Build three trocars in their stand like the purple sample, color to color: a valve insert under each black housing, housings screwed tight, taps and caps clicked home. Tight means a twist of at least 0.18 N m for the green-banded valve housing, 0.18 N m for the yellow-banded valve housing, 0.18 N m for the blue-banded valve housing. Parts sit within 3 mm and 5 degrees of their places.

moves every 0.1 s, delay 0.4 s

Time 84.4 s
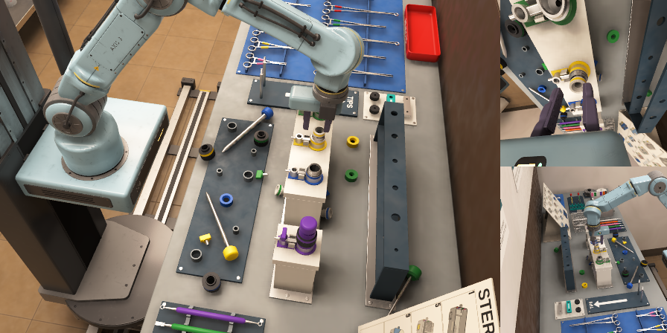C551 R542688428499600500598501482032e466609442

hold
hold
hold
hold
R500501500
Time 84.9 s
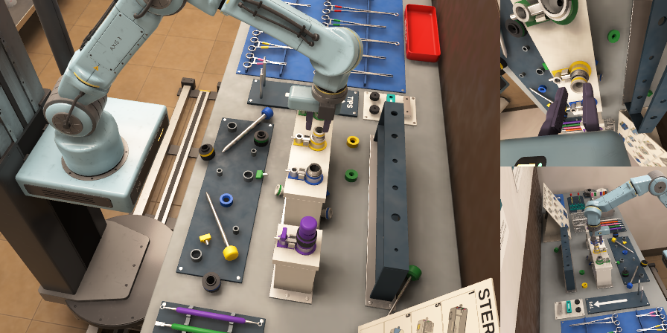C551 R542688428499600500598501482019e466609442

R500503500
R500505500
R500506500
R500509500
R500511500500500500500
R500511500
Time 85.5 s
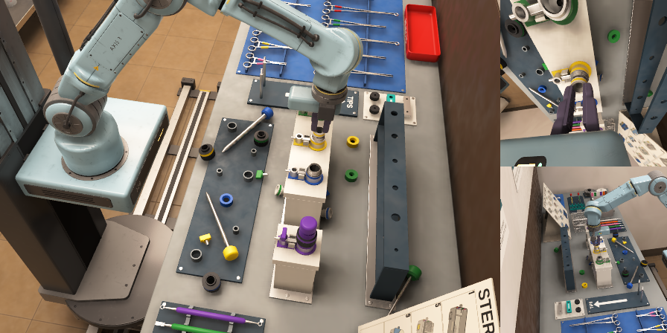C551 R542689428499600500598501482013e466609442

R500512500
R500514500
R500517500
R500519500
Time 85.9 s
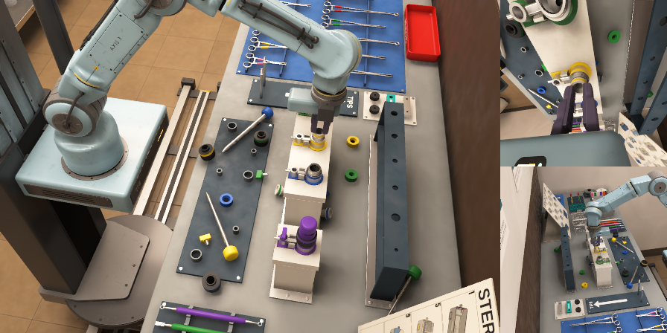C551 R541690428500600500598500482013e466609442

R500522500
R501501500
hold
hold
hold
